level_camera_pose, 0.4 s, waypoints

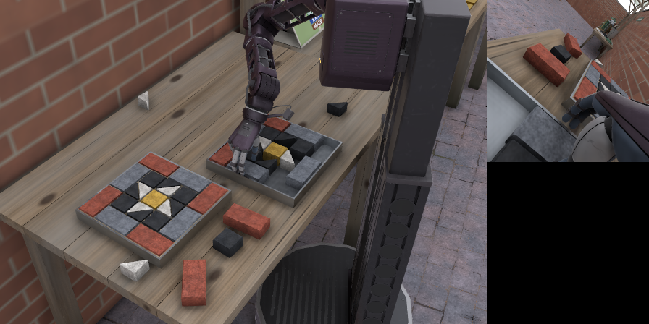R 9 953 1100, 0 100 0, -56 0 -83, 51, tips 12 7 105, 20 71 106, 5 71 106, -8 36 47, -18 35 43. Base. Camera 1002, 0 65 76, 100 0 0
R502738525500600500444500417051t500500500i500500500m500500500r500500500l500500500 B500500500

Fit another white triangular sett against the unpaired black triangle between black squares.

R502721525500600500444500417065t500494500i500507500m500507500r500498506l500499505
